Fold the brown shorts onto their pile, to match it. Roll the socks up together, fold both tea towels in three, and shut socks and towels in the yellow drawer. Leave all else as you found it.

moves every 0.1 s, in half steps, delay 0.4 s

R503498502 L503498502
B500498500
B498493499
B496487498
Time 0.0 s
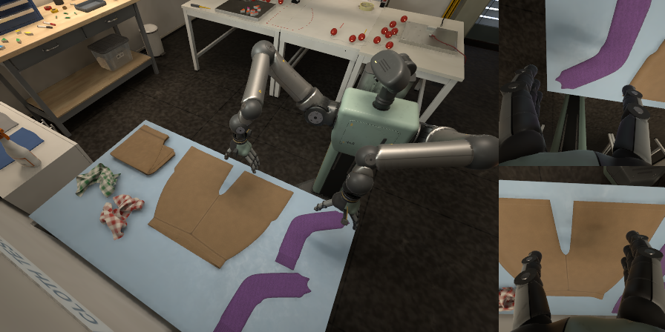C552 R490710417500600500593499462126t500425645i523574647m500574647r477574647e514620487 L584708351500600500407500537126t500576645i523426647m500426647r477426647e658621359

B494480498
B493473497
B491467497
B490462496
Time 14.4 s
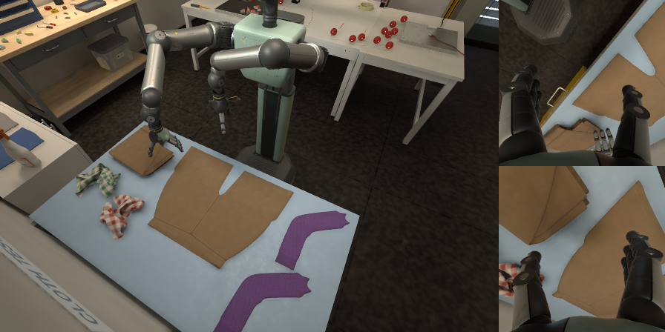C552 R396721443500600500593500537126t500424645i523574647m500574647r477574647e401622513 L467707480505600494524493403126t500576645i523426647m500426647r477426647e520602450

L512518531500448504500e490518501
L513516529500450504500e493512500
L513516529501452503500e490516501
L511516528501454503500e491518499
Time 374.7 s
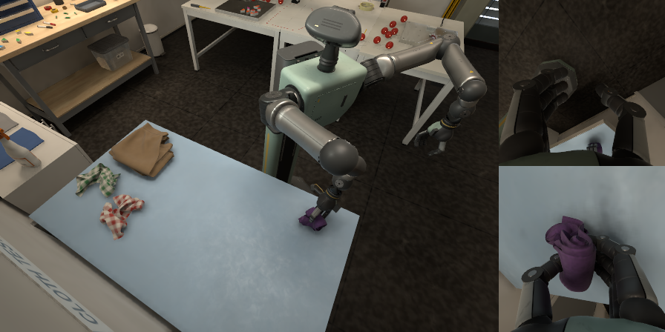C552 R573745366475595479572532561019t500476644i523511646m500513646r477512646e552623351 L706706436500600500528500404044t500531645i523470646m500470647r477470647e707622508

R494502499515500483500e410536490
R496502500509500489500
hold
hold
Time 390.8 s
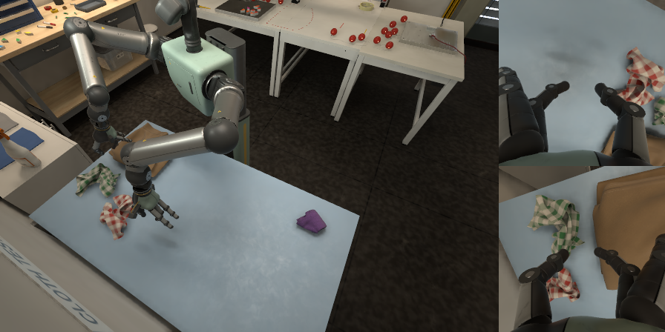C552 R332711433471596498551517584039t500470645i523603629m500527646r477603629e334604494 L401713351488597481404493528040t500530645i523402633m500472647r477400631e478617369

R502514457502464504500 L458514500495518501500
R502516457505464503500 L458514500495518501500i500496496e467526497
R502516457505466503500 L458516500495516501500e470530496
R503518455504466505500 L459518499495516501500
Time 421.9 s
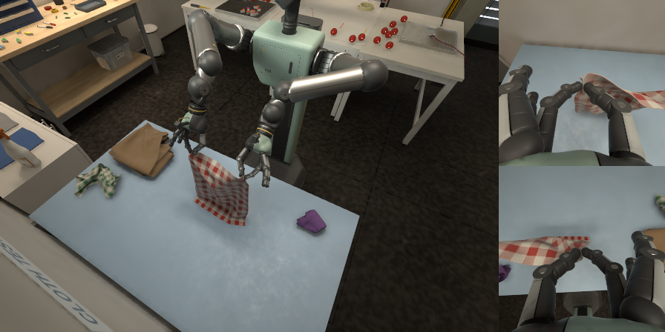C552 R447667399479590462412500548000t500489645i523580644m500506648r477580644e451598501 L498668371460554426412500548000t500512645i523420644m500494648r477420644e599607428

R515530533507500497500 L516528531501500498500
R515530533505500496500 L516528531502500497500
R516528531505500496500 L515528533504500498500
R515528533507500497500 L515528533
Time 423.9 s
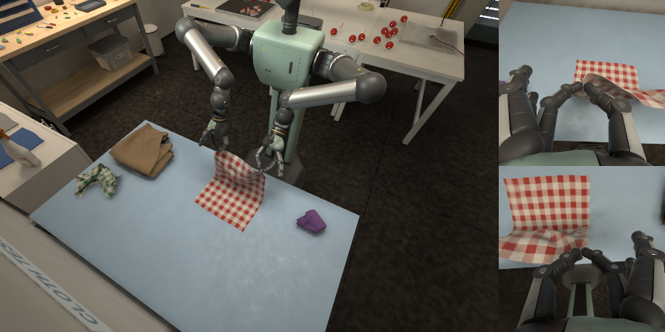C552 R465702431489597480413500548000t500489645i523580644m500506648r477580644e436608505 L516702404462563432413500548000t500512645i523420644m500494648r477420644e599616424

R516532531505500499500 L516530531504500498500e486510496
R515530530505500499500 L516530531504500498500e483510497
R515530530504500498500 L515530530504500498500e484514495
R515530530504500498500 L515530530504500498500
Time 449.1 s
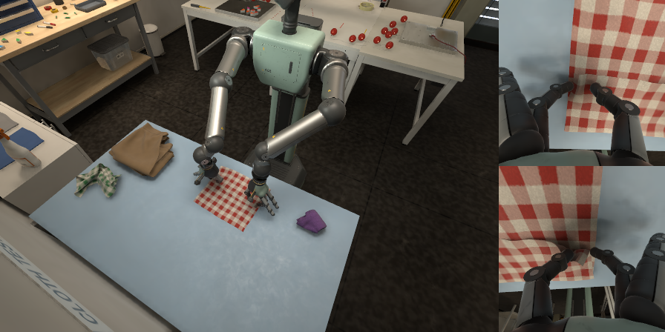C552 R455745417508599515412500548026t500477645i523599632m500521647r477603629e468649480 L508746386491599485412500548026t500522645i523399631m500479646r477398630e574639422

R491476495490500505500e482486503 L495474492e492486505
R492474493489500507500i500504496 L495472490497500501500e491484504
R490472494490500505500 L493472489496500502500
R491474492490500505500 L496474491
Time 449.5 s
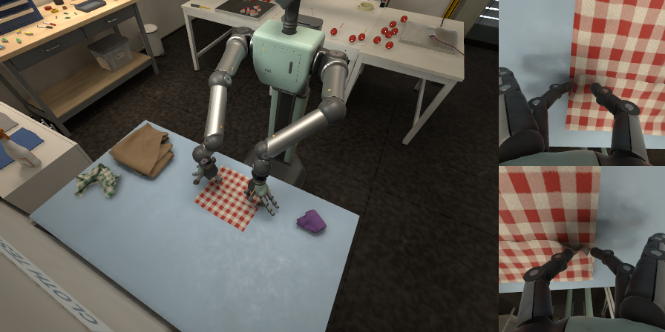C552 R454743415507599512412500548026t500477645i523599632m500521647r477603629e467647480 L507744385491599485412500548026t500522645i523399631m500479646r477398630e574638422

R492476493490500505500 L496474491497498501500
R497484498493500503500 L496482495
hold
hold
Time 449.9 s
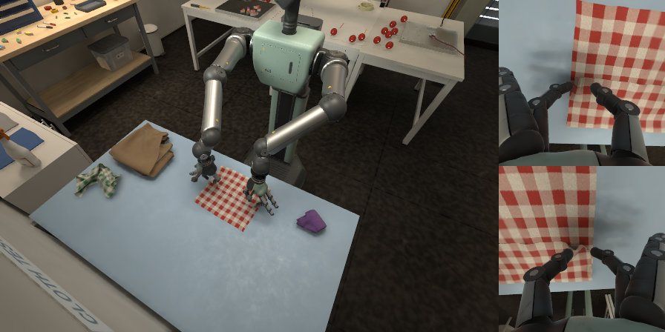C552 R452737412502600504412500548026t500477645i523600632m500521647r477603629e460641482 L506738382490598483412500548026t500522645i523399631m500479646r477399630e574634423

hold
R494498499496500502500t500502499i500503497m500497499r500500501 L496498491499502502500t500499500i500498498m500501500
R486498492490502505500t500506498i500502499m500492497r500497503 L492500479496502502500t500495499i500499499m500506499r500500499
R478500482486502508500t500502499i500503497m500498499r500499501 L486502468493502503500t500499500i500498498m500501500r500499499
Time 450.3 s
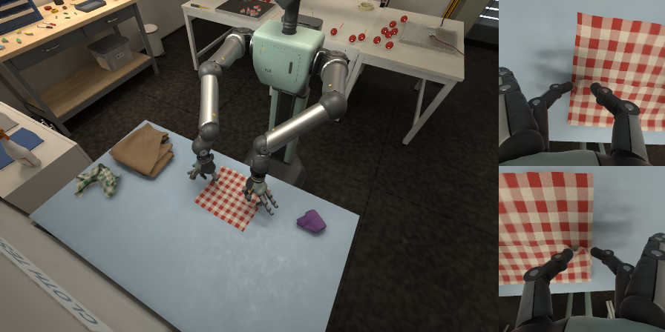C552 R451735411500600500412500548026t500477645i523600632m500521647r477603629e458639483 L505736381490598482412500548026t500522645i523399631m500479646r477399630e573633423

R473502479485502510500t500505499i500502498m500494498r500498502 L482502464492502505500t500497499i500498498m500503499
R474506477483502509500t500499501i500502498m500503502r500502498 L482504461492504505500t500501500i500496497m500499500r500496496
R476508478483502509500 L484506460492504505500r500496497
R476510478482504510500i500501499 L484508465492504505500i500498498m500499501
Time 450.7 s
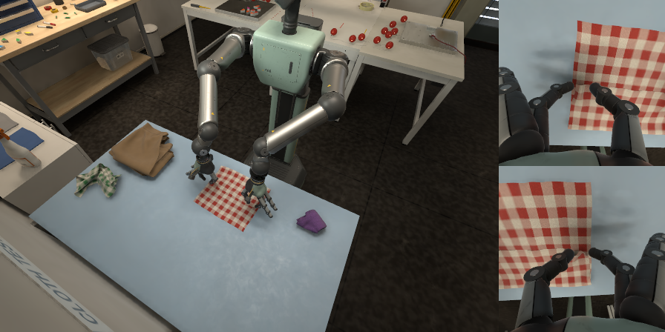C552 R448735408496600494413500549018t500480644i523600631m500516645r477601631e455638484 L503736376488597480413500549021t500520645i523400632m500482646r477400632e571634423

R480512479482504510500r500503497 L486510468492502505500
R482514480483502509500r500503497 L485512470491502504500r500499499
R484514481483502509500 L486514473491504504500
R484516481486502508500 L487516476492502505500
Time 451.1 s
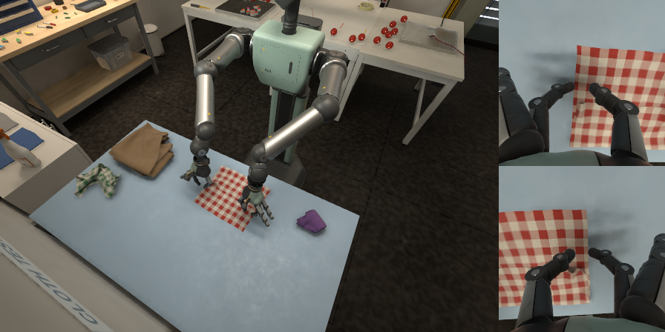C552 R442737402489598483414499551020t500480645i523602630m500518647r477600631e452639486 L499738367485596476414499551022t500520645i523397629m500481646r477398630e567638424

R486520480489502507500 L487518478
R489526479 L488526481
R490530482 L490530482
R494528487 L493528489
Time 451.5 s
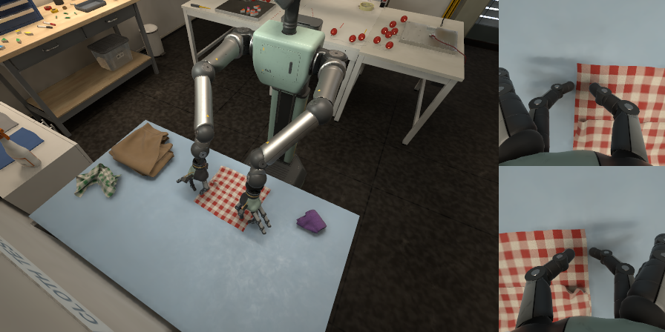C552 R438741396482594471415500552021t500480645i523602629m500519647r477600631e450642486 L496742360481594470415500553022t500521645i523398629m500481647r477397629e563643425

R497518493e534546490 L497518493497500501500
R500506500 L500506500
hold
R501498505 L501498505
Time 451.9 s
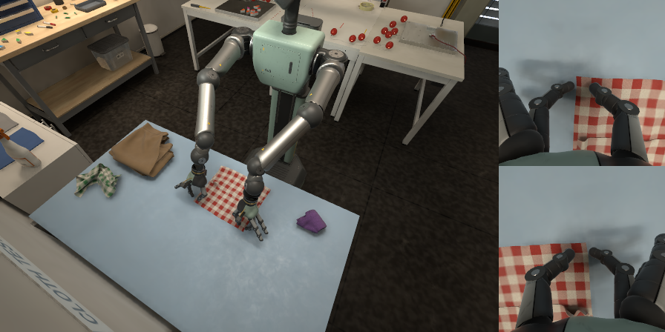C552 R436748392481593470415500553021t500480645i523602629m500519647r477600631e456650484 L494748356481594470415500553022t500521645i523398629m500481647r477397629e555651429

hold
hold
hold
hold
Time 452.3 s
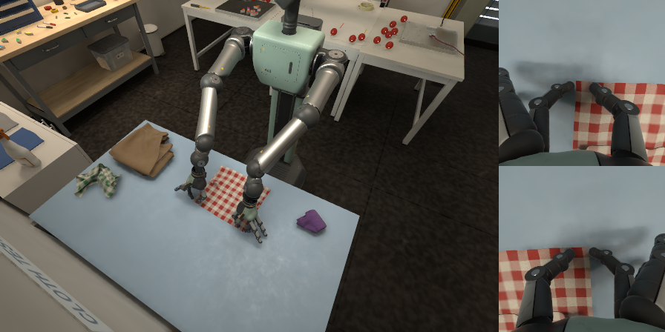C552 R435749391481593469415500553021t500480645i523602629m500519647r477600631e457653483 L493749355481593469415500553022t500521645i523398629m500481647r477397629e555652430

L506496506
L506496506
hold
hold
hold
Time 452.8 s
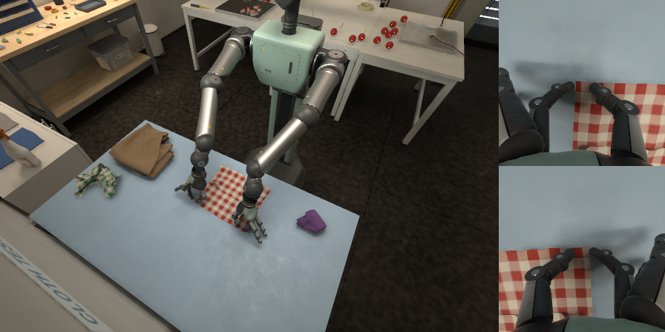C552 R435749391481593469415500553021t500480645i523602629m500519647r477600631e457653483 L493749355481593469415500553022t500521645i523398629m500481647r477397629e555652430

L502498504
R501500505 L502500504
R500502504 L502502504
L502502504
L501502503
R501498505 L501504503
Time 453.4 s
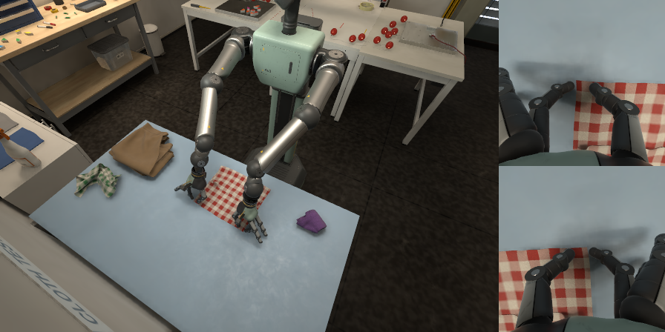C552 R435749391481593469415500553021t500480645i523602629m500519647r477600631e458653483 L493749355481593469415500553022t500521645i523398629m500481647r477397629e555652429

R500500504
hold
Lt500501501
Rt500499500
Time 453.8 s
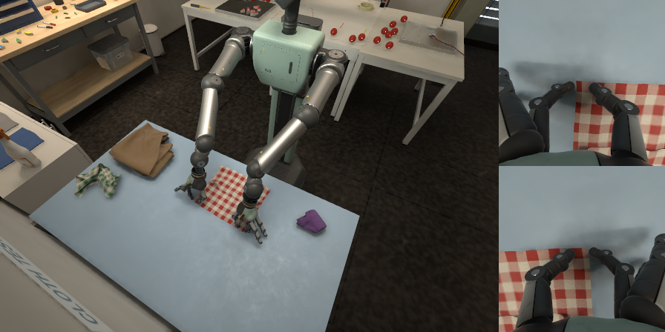C552 R435749391481593469415500553021t500480645i523602629m500519647r477600631e458654483 L493750355481593469415500553022t500520644i523398629m500481647r477397629e554653430

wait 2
R502500504t500503500m500496500r500502498 L501504505t500497500m500503500
R503500502t500504500m500495500 L500504507t500496500m500505500
R506500501m500494500 L499504509t500495500
Rt500504501m500494500 L499504509t500496500m500505500
R505500503t500504501m500494500 L499504509t500496500m500505500
R505500503t500504501m500494500 L500504507t500496500m500505500
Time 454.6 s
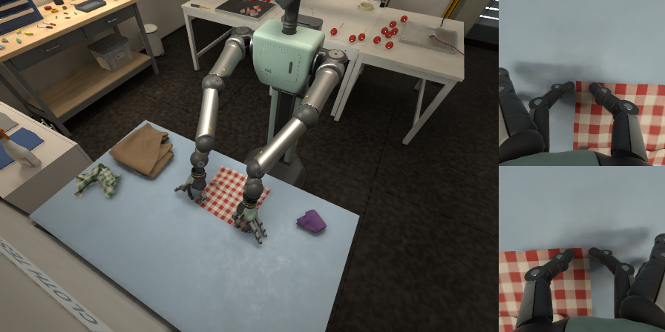C552 R435749390481593469415500553017t500481645i523602629m500516647r477600632e459655483 L493750355481593469415500553018t500519645i523398629m500483647r477397629e554653430

R505502503t500505500m500494500 L499504506t500496500m500505500
R505502503t500505500m500494500 L499506506t500496500m500505500
R505502503t500505500m500494500 L499504509t500496501m500505500
R505504503t500505500m500493499 L499504509t500496501m500505500
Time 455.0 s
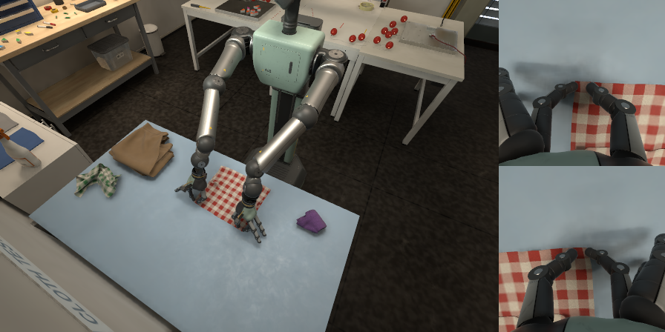C552 R436749390481593469415500553007t500486645i523602629m500511647r477600632e461655482 L492750356481593469415500553010t500515644i523398629m500488647r477397629e553653431

R505504503t500506500m500495499 L500506507t500496501m500505500
Rt500504498m500492496 L501506505t500496500m500506500
Rt500509496i500497503m500484493r500501499 Lt500495500m500506499
Rt500513493i500494505m500476488r500497502 Lt500494500
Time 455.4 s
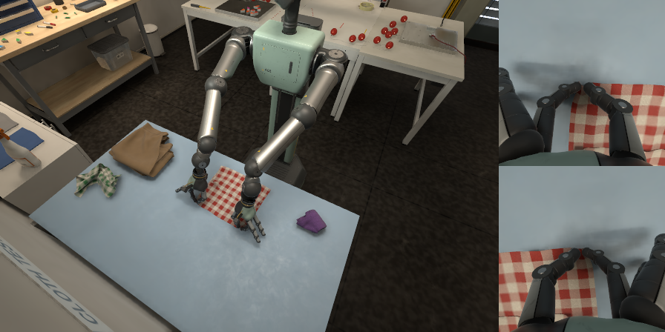C552 R437749389481593469415500553001t500489646i523602629m500508648r477600632e463656482 L491750356481593469415500553000t500510645i523398629m500492647r477397629e552654431

R503504507t500514493i500494505m500475487r500494504
Ri500494505r500494505 L504506505t500496498m500508497r500501501
Ri500494505r500496503 Lt500491495i500504504m500516492r500505504
Rt500511495i500493505 Lt500486493i500506505m500524488r500506505
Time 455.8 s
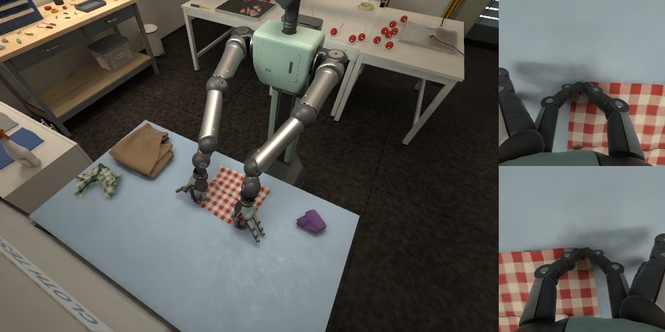C552 R437749389481593469415500553000t500491645i523601630m500507648r477599632e463656482 L491749356481593469415500553000t500508646i523398629m500495648r477397629e552654431

Ri500493505r500498501 Lt500485492i500506505m500524487r500506505
Li500506505r500506505
Ri500495503r500499501 Li500506505r500506505
R500498507i500497502r500497502 L504502505t500486493i500507505r500507505
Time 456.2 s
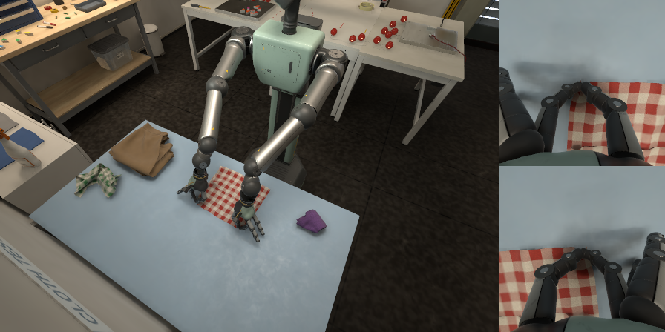C552 R437750389481593469415500553000t500493644i523593637m500504647r477590639e463656482 L491749356481593469415500553000t500507645i523400632m500495648r477401632e552653431

R500492507 L506496506r500507504
R500486507i500498501r500498501 L505488508r500506504
R504476509497500501500i500499500 L507480509i500504503r500506504
R503472514496500502500r500499500 L508474510496500502500t500490495i500505503m500518491r500507504
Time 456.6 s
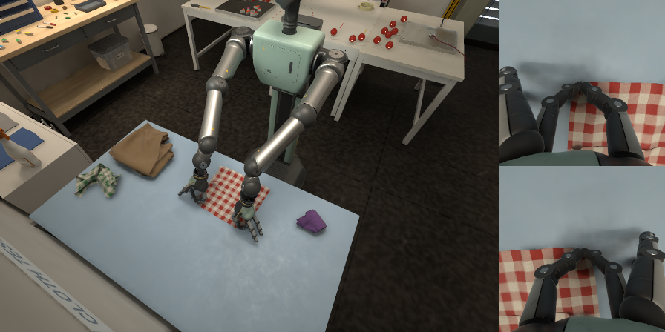C552 R438749389481593469415500553000t500493644i523587641m500504647r477589640e462656482 L491749356481593469415500553000t500506645i523406637m500495648r477406637e552653431

R505474515493500503500i500498501r500498501 L507472511495500504500t500488495i500504502m500520490r500504502
R508476514492500505500t500508496i500496502m500486492r500497501 L509474512492500505500t500487494i500501500m500522489
R508476514492500505500t500503498i500493504m500493495r500494503 L509476512492500505500t500486493i500501500m500524487r500501500
R510476515492500505500t500500499i500499500m500497497r500498501 L509478512492500505500t500499500i500499499m500501499r500498498
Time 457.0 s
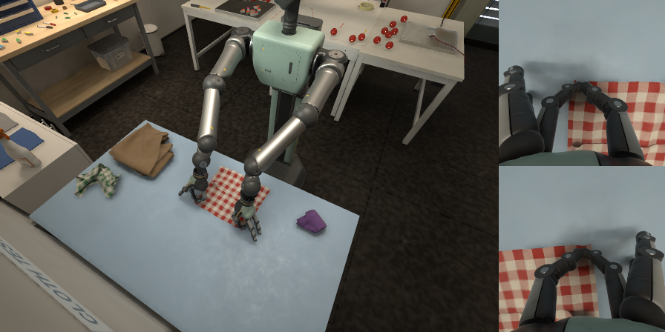C552 R438746390480593468415500553000t500493644i523585642m500504648r477586642e456650484 L491747357481593469415500553000t500506645i523411640m500495648r477414642e557649428

R508476514491500504500i500504497m500495497r500503498 L511478513492500505500i500493495r500490494
R508480514492500505500i500507495r500506496 L508478514492500505500i500488492r500486491
R507484511493500503500i500507496m500495498r500507496 L507484511495500504500i500487491m500503498r500486491
R507492509i500506497 L505490508496500502500t500498499i500490493r500490492
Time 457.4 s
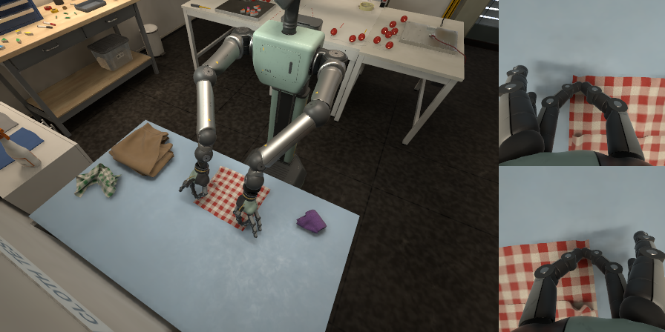C552 R439741392477590463415500553000t500493644i523580645m500506647r477581644e448644487 L493741359477590463415500553000t500507645i523415642m500494648r477418643e565643425

Rr500504498 Li500494495m500504498r500493495
R501498503i500502499 Lt500497499i500497497m500505498
Rr500501499 Lt500497499i500499499
hold
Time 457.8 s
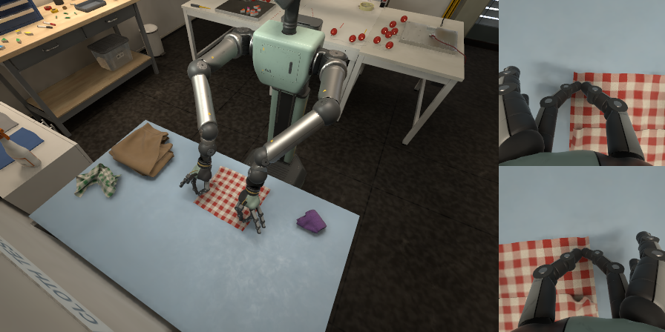C552 R441737394475587459415501553000t500492644i523588639m500506647r477588640e444641490 L494738361475588459415500553000t500507646i523402633m500493648r477402633e571639423

hold
Lt500498499
R499498502 L500498500
Rm500496498
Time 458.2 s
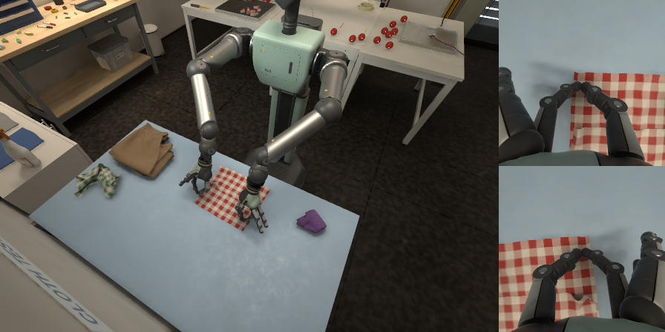C552 R441737394475588459415501553000t500492644i523590639m500506647r477590638e444641490 L494738361475588459415500553000t500507646i523399630m500493648r477399630e571639423

Lr500501501
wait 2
Lr500500499
Li500501501r500500499
Lr500499499
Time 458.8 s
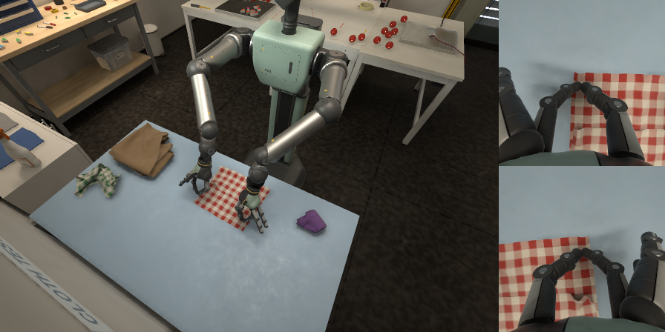C552 R441737394475588459415501553000t500492644i523590639m500506647r477590638e444641490 L494738361475588459415500553000t500507646i523399631m500493648r477399631e571640423

Lt500499499m500504498r500499500
Rt500501499 Lr500500501
Lm500505498
Lt500497498i500501501m500506497
Li500503502r500501501
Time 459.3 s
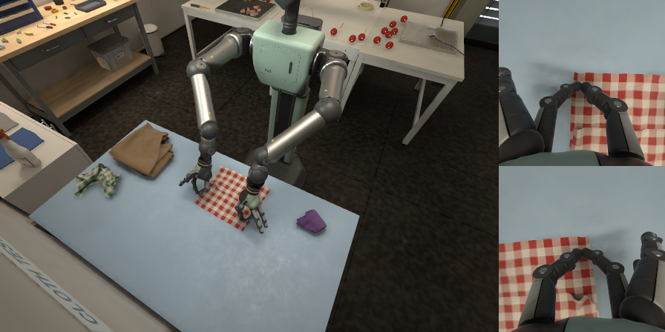C552 R441737394475588459415501553000t500492644i523590639m500506647r477590638e444641490 L494738361475588459415500553000t500507646i523400631m500493648r477398630e571640423

Lm500506497r500502501
Li500504503m500506497r500503502
R501502498502500501500t500499500i500502499m500498499r500502499 L498502503501500498500t500499499i500501501m500504498r500502501
R502508492507500500500t500492501i500506496m500506500r500506496 L493508503506500494500t500506500i500498499m500496499r500498499
R504514489513500498500t500485501i500510492m500515500r500510493 L490512505508498491500t500515500i500495496m500486500r500496497
R504516489513502498500t500485501i500509492m500517500r500510492 L488512504506498490500t500516500i500495495m500484500r500496496
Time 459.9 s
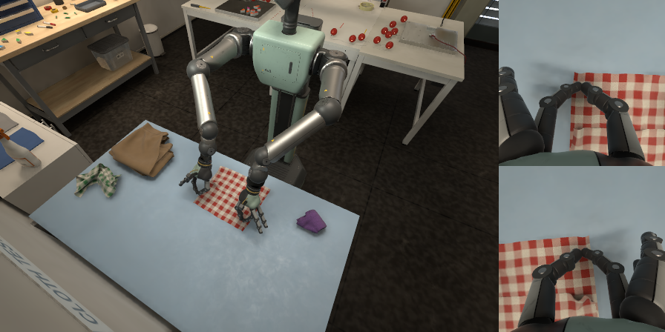C552 R441737394475588459415501553000t500492643i523590639m500506647r477590638e444641490 L494738361475588459415500553000t500507645i523403634m500493647r477401632e571640423

R502516489513502498500i500507494 L490514505506498490500
R503514490513502498500 L490512508508498491500i500496496m500494500
R505510491508502498500t500498500m500502500r500504497 L490510505506498494500t500503500i500498498
R505510496 L495512501r500499500
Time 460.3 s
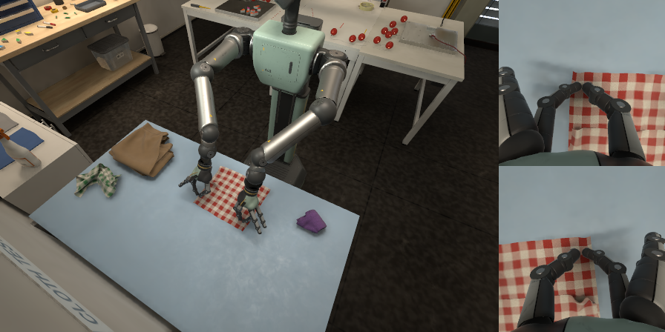C552 R441741391475591466415497553018t500481644i523598632m500517647r477600632e452645485 L492741361480591463415502552016t500517645i523401632m500484647r477399631e563642426

R500512500r500503497 L498514499499500497500r500500501
R497514501t500501500m500499500 L499514497t500499500i500495496m500501500r500500501
R497516501 L498514499
R497514501 L498514499
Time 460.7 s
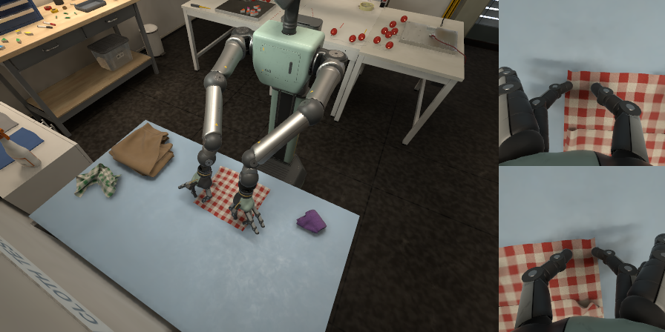C552 R442744389477593472416495554029t500476645i523603629m500523647r477601631e465652481 L490744362485593467414504551028t500524645i523402633m500478647r477398629e555646429

R501508503m500499500 L500510500r500499499
L501504503i500498498
hold
hold
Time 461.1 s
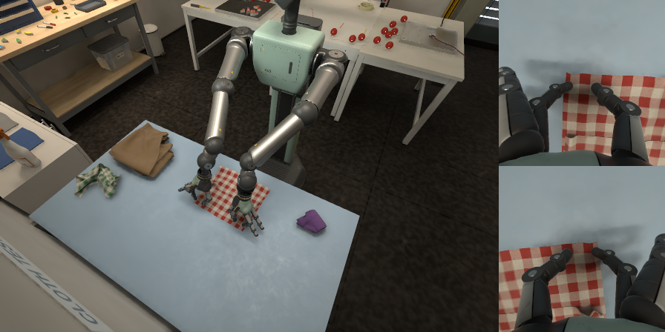C552 R441748388477593472416495554028t500476645i523603629m500522647r477603629e474660480 L489747360486593467414505551027t500523645i523400631m500478647r477398630e551650431

Li500498498
hold
R502496508 Li500497497
L505498503
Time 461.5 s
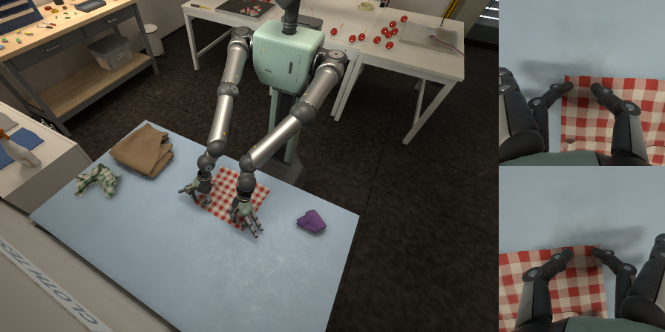C552 R441749387477593472416495554027t500476645i523603629m500522647r477603629e475661480 L489748360486593467414505551027t500523645i523399631m500479647r477399630e551651432

hold
hold
hold
L501496505
Re503508499 Le496510502
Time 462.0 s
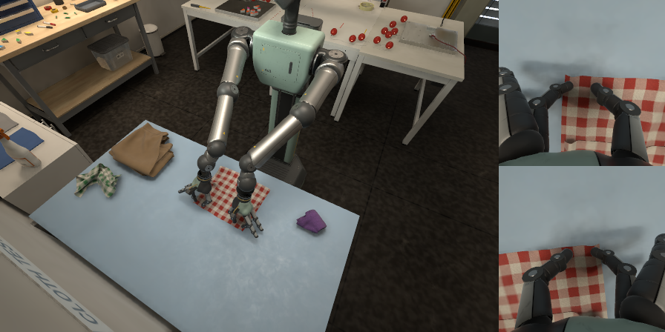C552 R441749387476593472416495554027t500476645i523603629m500522647r477603629e475661480 L490749360486593467414505551027t500523645i523399631m500479647r477399630e551651431

Re501512498 L502496504e500512500
Re497512498 Le500516500
Re492508498 Le498514499
Re485506498 Le500514500
Re479506499 Le501520498
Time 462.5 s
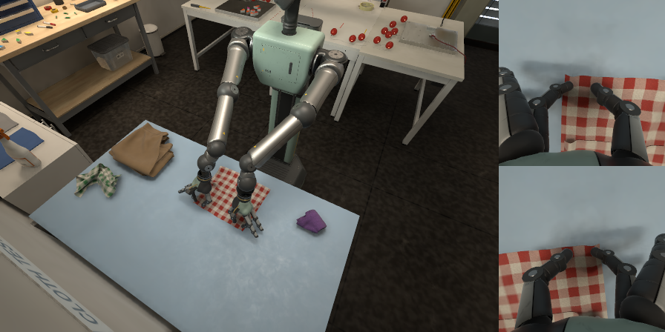C552 R441749387477593472416495554027t500476645i523603629m500522647r477603629e475663479 L489748360486593467414505551027t500523645i523399631m500479647r477399630e552651431

Re477508500 Le502520501
R503496511e480508502 L502498504e499518502
Re488510500 Le496516502
R501498510e497510501 Le493514503
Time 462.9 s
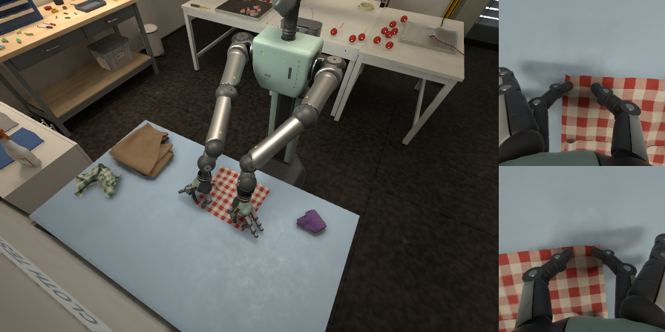C552 R441749387476593472416495554027t500476645i523603629m500522647r477603629e472664479 L489748360485593467414505551027t500523645i523399631m500479647r477399630e554653430

Re504510498 L502500504
hold
hold
hold
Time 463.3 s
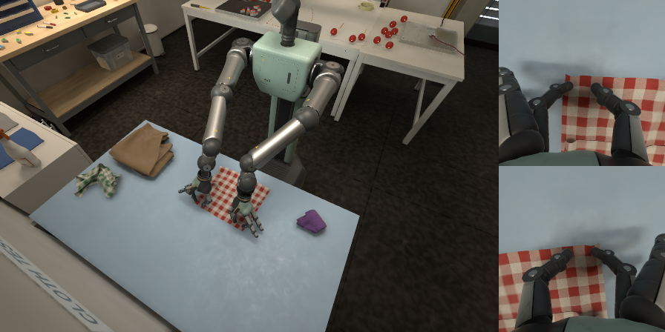C552 R441749387476593472416495554027t500476645i523603629m500522647r477603629e467664480 L489748360486593467414505551027t500523645i523399631m500479647r477399630e555655429

hold
R500500507 L502500501
R500502507 L502504501
R500502507 L501504503
L501504503
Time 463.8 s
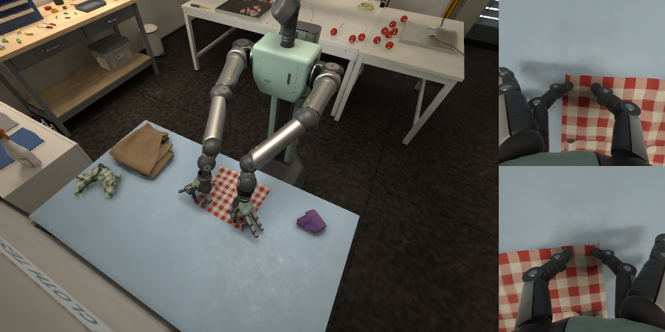C552 R441749387476593472416495554027t500476645i523603629m500522647r477603629e467664480 L489748360486593467414505551027t500523645i523399631m500479647r477399630e555655429

R502500508 L502504501
R500502507
L501504503
R500502507 Lt500501501
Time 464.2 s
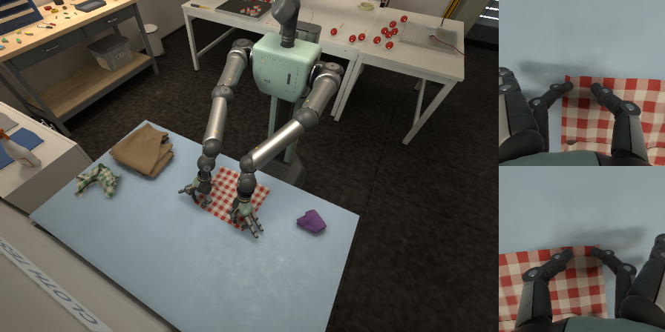C552 R441749387477593472416495554027t500476645i523603629m500522647r477603629e469665479 L489749360485593467414505551026t500523645i523399631m500479647r477399630e554656429

Rt500500501 L501506503
R500504507
hold
Lt500502501
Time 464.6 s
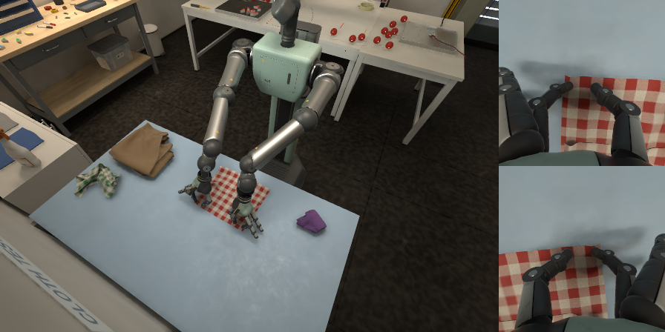C552 R441749387477593472416495554027t500477644i523603629m500522647r477603629e470666479 L489749359485593467414505551026t500522645i523399631m500479647r477399630e554657430

hold
hold
L502506501500500500500t500503501
R499506509499498497500 L502506501501502503500
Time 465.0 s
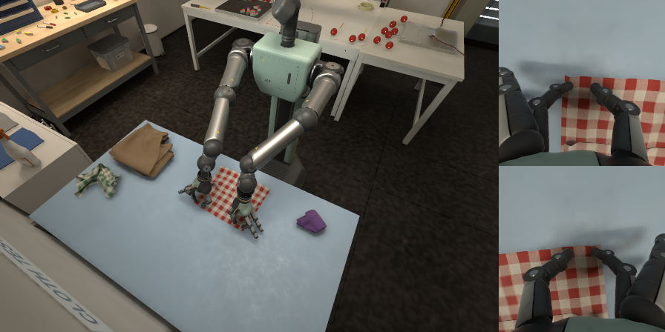C552 R441749387477593472416495554026t500478645i523603629m500522647r477603629e471667479 L489749360485593467414504551026t500522645i523399631m500479647r477399630e554657430

R498506508499498495500 L502506501502502504500
R498506508497498493500 L502506501504502505500
R499506509496498495500t500498501 L502506501504502505500t500503501
R497506510496496495500 L502506501504504505500
R499506509499496495500 L501506503504504505500
Lm500499500
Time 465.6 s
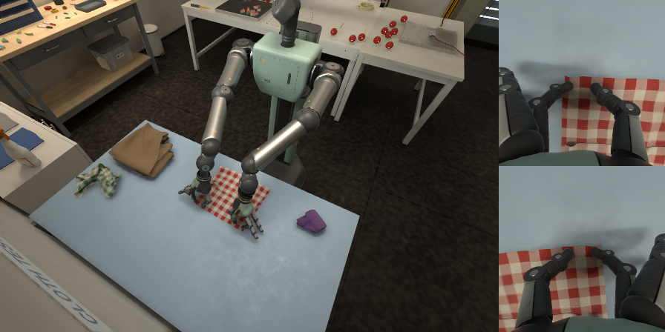C552 R441749387480593470415499553026t500478645i523603629m500522647r477603629e465665480 L489749359481593469415500552026t500523645i523399631m500479647r477399630e556657428

hold
R501506505500500500500t500499500 L500508504500500500500t500501500m500498501
hold
Rm500501501 L500506504t500501500
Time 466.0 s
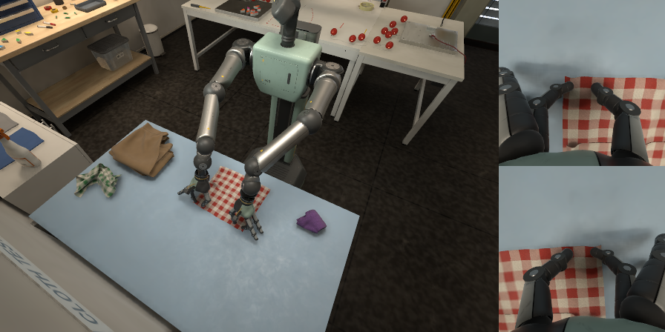C552 R440750387484593467414503551026t500477645i523603629m500521646r477603629e459664483 L490750359478593471416497554027t500524645i523399631m500479646r477399630e558657427

hold
Rm500502501
Lt500500499
Lt500499500m500498502
